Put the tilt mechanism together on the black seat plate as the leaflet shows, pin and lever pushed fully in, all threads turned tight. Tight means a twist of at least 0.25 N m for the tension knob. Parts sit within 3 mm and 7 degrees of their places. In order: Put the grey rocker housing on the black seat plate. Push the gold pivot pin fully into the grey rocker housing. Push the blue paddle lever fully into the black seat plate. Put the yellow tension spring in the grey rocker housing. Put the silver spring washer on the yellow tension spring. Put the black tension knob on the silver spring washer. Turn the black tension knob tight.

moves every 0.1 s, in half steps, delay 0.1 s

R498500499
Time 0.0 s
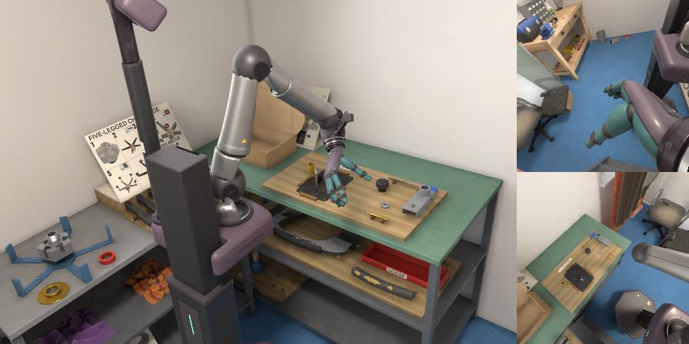C529 R554683547559567455427520434096t515488623i521606624m504606625r487607622l472604602e487587555

R498494499
R498482499e500482500
R499464497e500464500
R499446497e498448499
R499434497e492442498
R498436499e494444499
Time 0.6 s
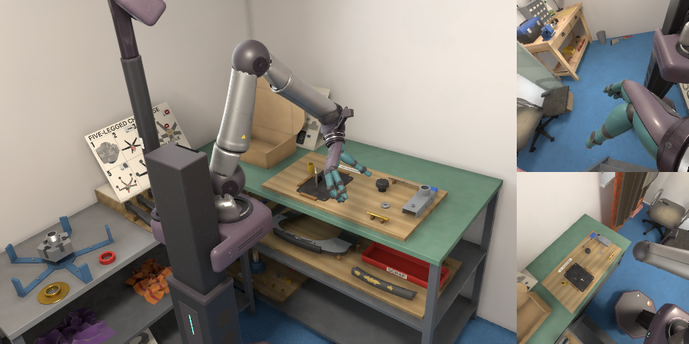C529 R554678547559567455428520434096t515488623i521606624m504606625r487607622l472604602e487582555

R498438499e497444498
R498446499e500446500
R499446497e502446501
R499450497e503446502
R499458497e510448503
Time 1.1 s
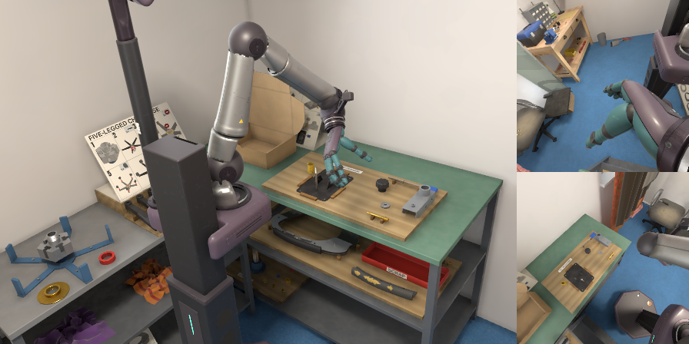C529 R554666547559567455427520434096t515488623i521606624m504606625r487607622l472604602e486571555

R498474499
hold
hold
hold
hold
B506496500
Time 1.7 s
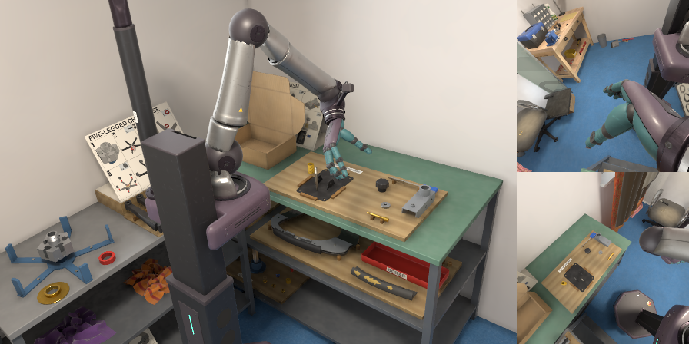C529 R554661547559567455427520434096t515488623i521606624m504606625r487607622l472604602e487564555

B518490500
B532482500
B543476500
B550471500
B553470500
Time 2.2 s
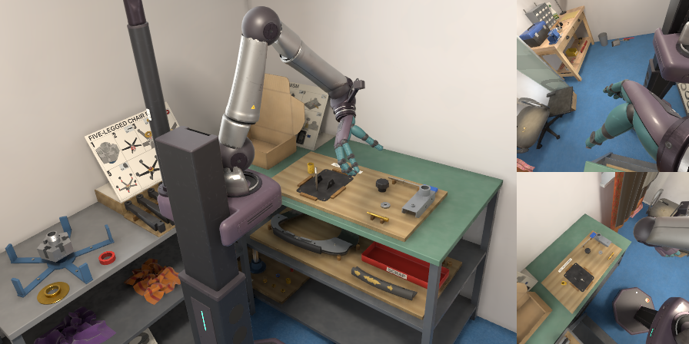C529 R565661551560567455428520434096t515488623i521606624m504606625r487607622l472604602e499564560

B550472501
B543476501
B532482500
B519490500
hold
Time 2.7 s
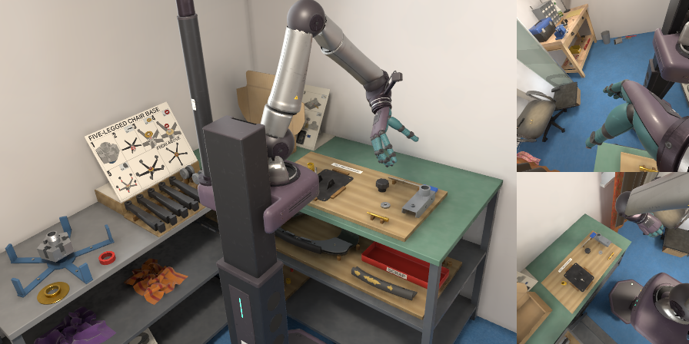C529 R592661560559567455428520434096t515488623i521606624m504606625r487607622l472604602e525564569

hold
hold
hold
hold
hold
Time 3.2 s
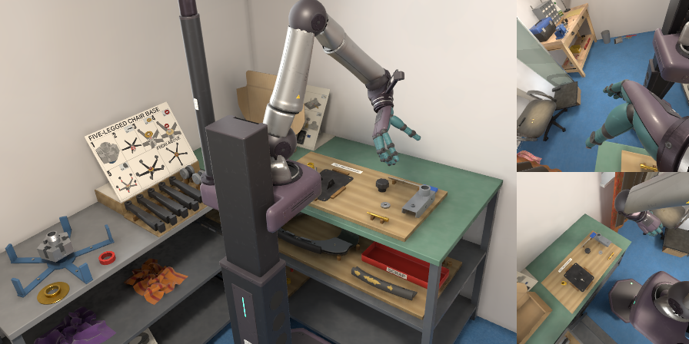C529 R592661561559567455428520434096t515488623i521606624m504606625r487607622l472604602e526564569

hold
hold
R525508509505490498500
R555516520508480498500
R589526534514468496500
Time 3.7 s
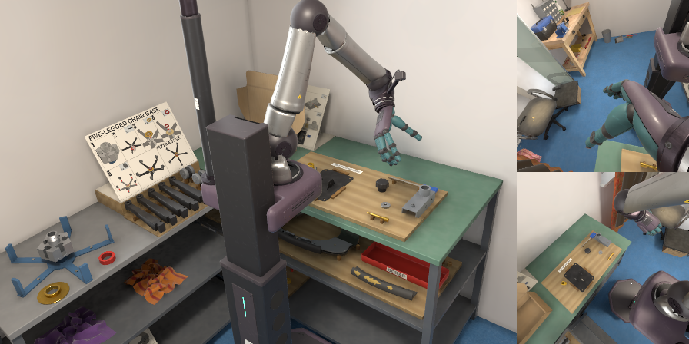C529 R595661562561567458429521433096t515488623i521606624m504606625r487607622l472604602e527564570

R610530541515460494500
R619532549517456494500
R623532551517452494500
R623530555516450493500
R623530558513448493500
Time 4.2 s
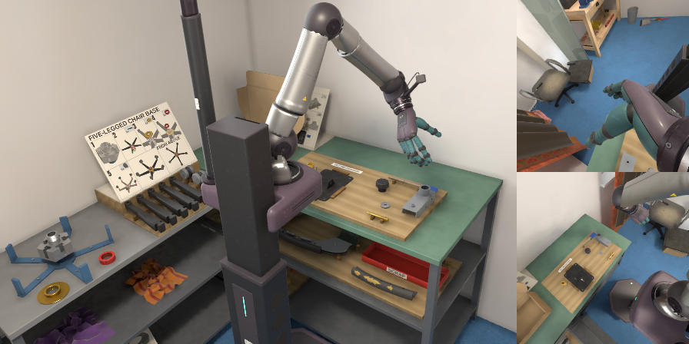C529 R618668572571568483451531418096t515488623i521606624m504606625r487607622l472604602e536568571

R621528562511444492500
R622526564509442492500
R619524569509440492500
R617522573508438491500
R614522575506434490500
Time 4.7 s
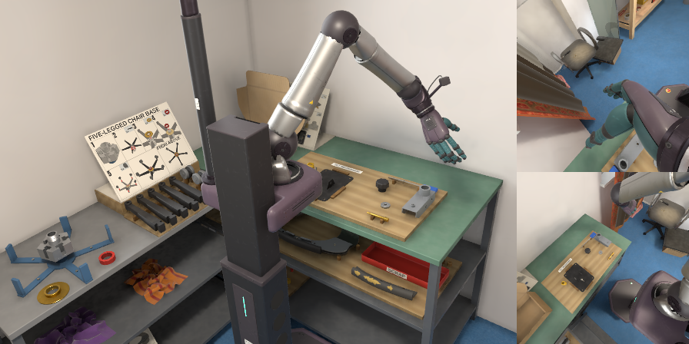C529 R643674587574565517487539409096t515488623i521606624m504606625r487607622l472604602e547574571

R612524579503428486500
R608526586502422485500
R602528592498416483500
R593532596495410481500
R580536598491406479500
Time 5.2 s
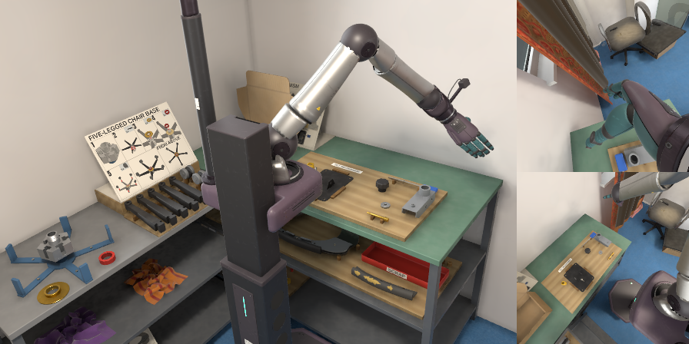C529 R666679606560559554538539416096t515488623i521606624m504606625r487607622l472604602e559584570

R562542594489402478500e570580478
R541548590488400477500
R519556580486400476500
R503560568486400476500
R484564553486400476500
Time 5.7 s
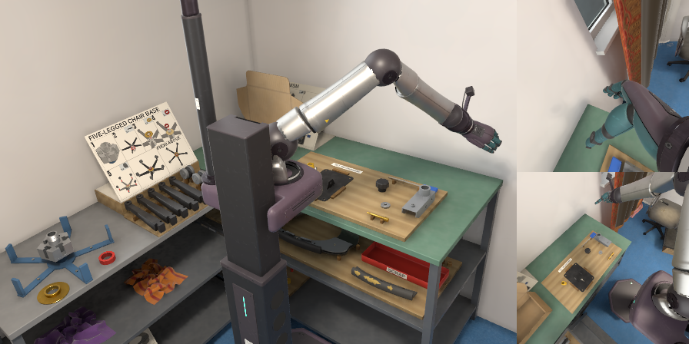C529 R675689626521558578588524459096t515488623i521606624m504606625r487607622l472604602e573600564

R467572543487400474500
R445580529489400475500e539600476
R429586515490400476500
R417590497491402479500
R406592484494404483500
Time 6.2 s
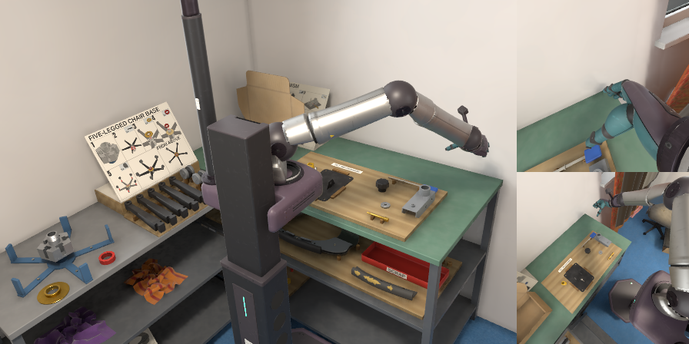C529 R665705633477566572597507525096t515488623i521606624m504606625r487607622l472604602e583620557

R404594471497410485500
R408594464498418487500
R432588471499442493500
R460578482499466497500
R481552494
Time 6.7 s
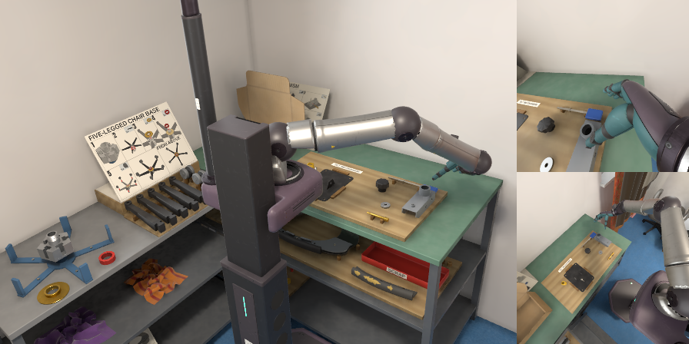C529 R647725627449571549569500573096t515488623i521606624m504606625r487607622l472604602e587639556

hold
hold
hold
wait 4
R496496500
hold
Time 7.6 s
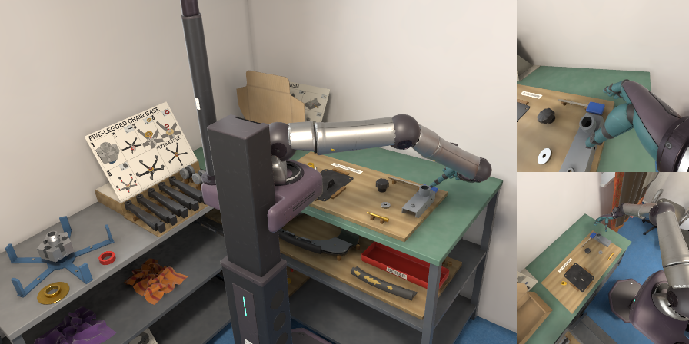C529 R646730626447571547566500575096t515488623i521606624m504606625r487607622l472604602e587646558

hold
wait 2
Rr500499500
Ri501500500m501500500r500480501l501492504
Ri502500500r501448487l503463506
Ri502500500m502500500r502438457l507439486
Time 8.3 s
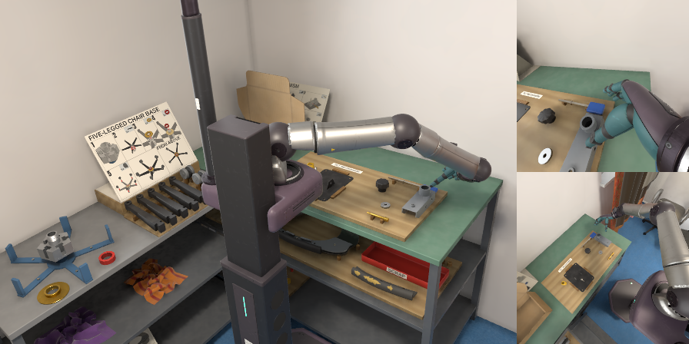C529 R645730626447571547566500575096t515488623i522606624m505606625r488592623l473598605e587645558

Rr502460448l506448460
Rr502488463l504475456
Rr501499488l500497475
Rr500500498l500500492
R496502500t500505501i500492501m500494500r500500497l500501495
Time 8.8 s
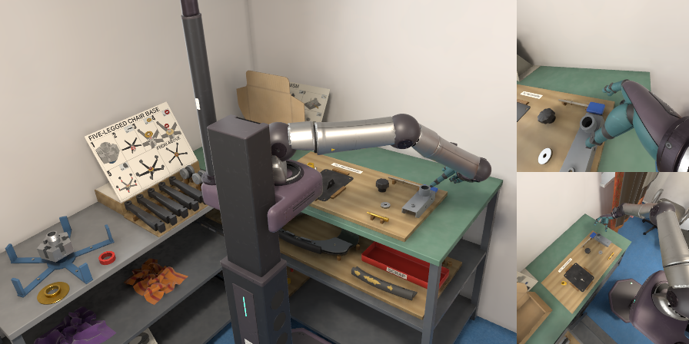C529 R645730626447571547566500575096t515488623i523606624m506606625r490540570l478539564e587645558

R489516496t500512501i500485501m500488500
R481534494501500498500t500513501i501486500m500488500
R471548498t500513500i501489500m500488500
R467550506t500505500i500495500m500490500
R463546516t500506500i500497500m500495500
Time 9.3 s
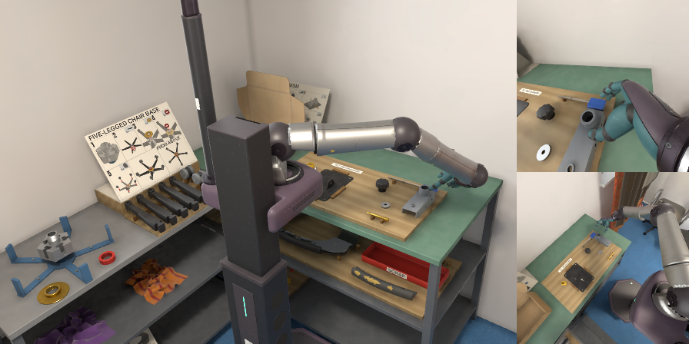C529 R643735626447571547566500575070t515504624i524587625m506590625r490540566l478539560e587647556

R464540523m500499500
R466536524t500511500i500495500m500497500r500501498l501500499
R468530524t500503500i500498500m500498500r500500499l501500500
R477520517t500499500i500501500
Rr500500501
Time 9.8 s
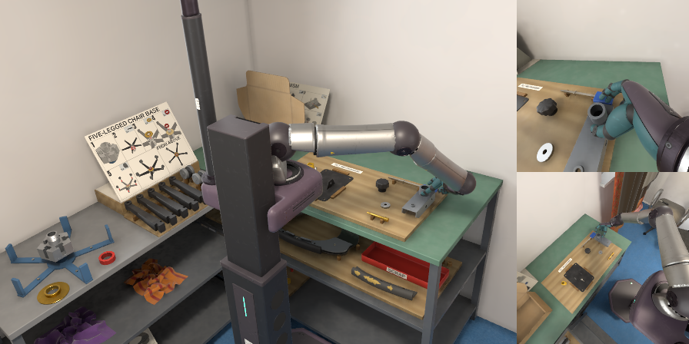C529 R636743630447571547566500575058t515512624i524583625m506585625r490540565l479539559e587650557

hold
hold
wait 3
Rt500512500i500488500m500488500
hold
Rt500511500i500488500m500488500
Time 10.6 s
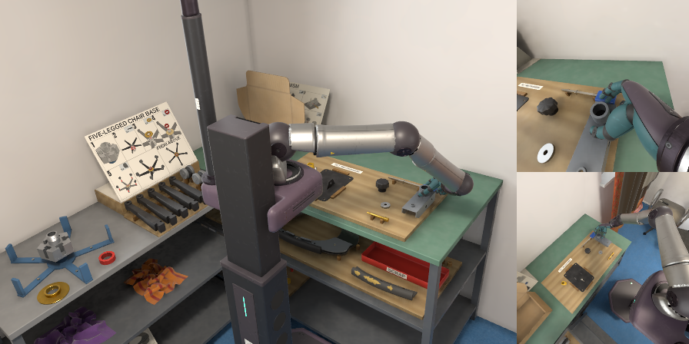C529 R635744631447571547566499575056t515511625i524583625m506582625r490540566l479539559e587651557

Rt500510500i500488500m500488500
Rt500506500i500488500m500489500
Rt501509498i499497499m500496498r500500499l500500499
R496500500t502522494i498493497m500492495r500500497l500500497
Rt503532489i498489495m500488493
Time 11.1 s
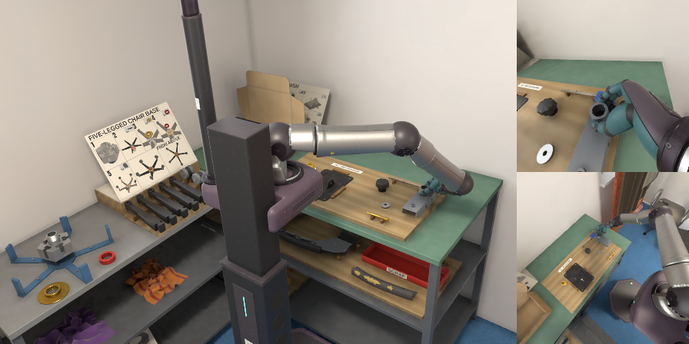C529 R636744631447571547566499575035t515520625i524569626m506570627r490540566l479539559e587651557

Rt502529490i498487496r500500497l501500497
Rt502531490i498483496m499483495r500500497
Rm499483495l500500498
Ri498484496r500500497l500500498
hold
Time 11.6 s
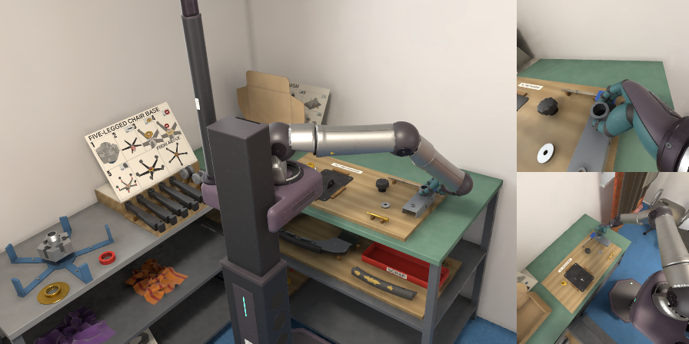C529 R635744631447571547566499575032t516522624i524569625m506570625r491540561l479539555e587651557

Rt502532489r500500497l500501498
R498494499
R498476499
R496456500r499501499l500501499
R482436511498498499500
R463428525
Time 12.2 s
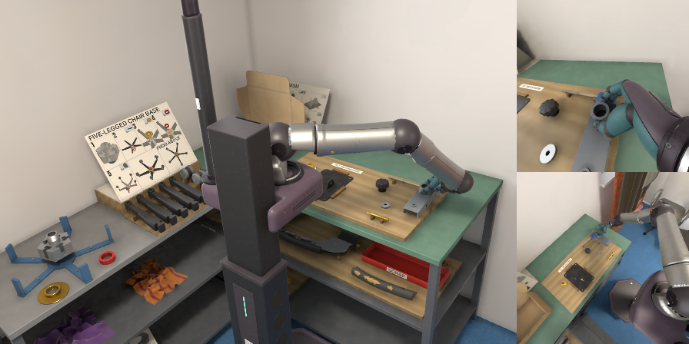C529 R635741631447571547566499575032t512522624i523568625m506571626r490541557l479541552e587649556

R434434543t509531489i499487496m500482493r500501499l500501499
R409448559497500501500
R393458568496500500500t512532490r500501499
R387464574495500502500
R385466573
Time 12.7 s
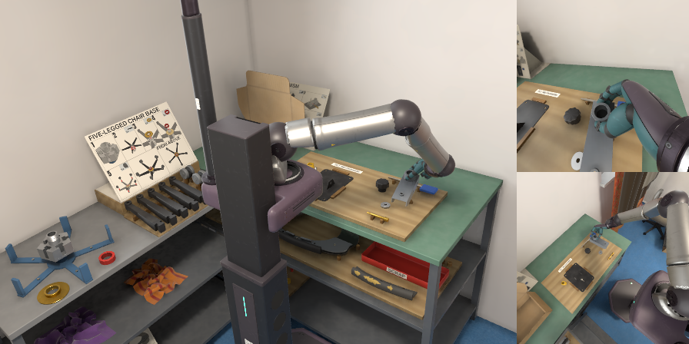C529 R620730641448572546566500575032t511522624i525567625m507571626r490542556l478542551e586633554

R385466573496500500500e491454516
R385466573496498500500
R386464576496498500500t510532489m498482493r500501500
R386466576496498500500
R387466574496500500500
